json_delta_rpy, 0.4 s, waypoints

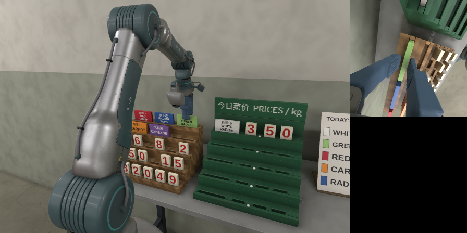R 651 58 237, 7 0 -100, -100 2 -7, 20. Base. Camera -222 -318 593, 84 42 -35, 42 -90 -6

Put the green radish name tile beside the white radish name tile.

{"arm": {"position": {"x": 0.6, "y": 0.1, "z": -18.4}, "rotation": {"roll": 0.0, "pitch": 0.1, "yaw": 0.2}}}
